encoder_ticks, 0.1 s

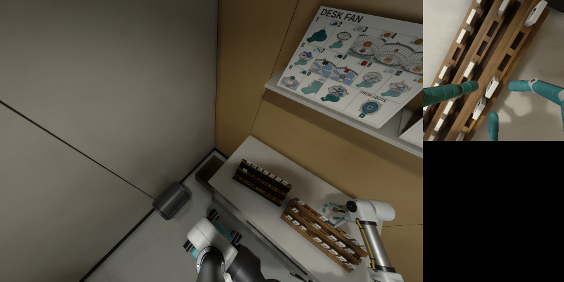R joints 74 64 -74 100 84 -93 34, 564 -414 177, -1 1 -100, 100 1 -1, 50, tips 0 -31 200, 27 16 199, -27 16 200. Torso joints 434. Base. Camera 35 36 1127, 41 38 -83, 67 -74 -1
2895,2772,1209,3182,3001,989,2439,50,0,-31,200,27,16,199,-27,16,200,434,0,0,2048

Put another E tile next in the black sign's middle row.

2892,2774,1207,3184,2995,993,2439,50,0,-31,199,27,16,199,-27,16,200,434,0,0,2048
